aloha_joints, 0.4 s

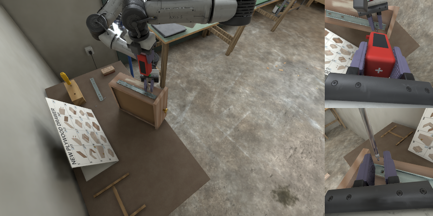R joints 72 13 -109 104 -16 -73 -73, 534 87 1099, 91 37 -19, 37 -93 -5, 20. L joints 111 21 -103 83 117 -94 59, 542 81 1302, -17 5 -98, 1 100 5, 42. Torso joints 502. Base. Camera 964 337 1700, -50 -19 -85, -43 90 5
[1.929, 0.358, -1.805, 1.444, 2.037, -1.648, 1.038, 0.45, 1.261, 0.218, -1.896, 1.817, -0.284, -1.280, -1.275, 0.21, 0.502, 0.000, 0.000, 0.000]

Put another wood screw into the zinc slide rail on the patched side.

[1.919, 0.363, -1.808, 1.458, 2.027, -1.636, 1.044, 0.34, 1.227, 0.243, -1.919, 1.888, -0.329, -1.341, -1.275, 0.42, 0.502, 0.000, 0.000, 0.000]
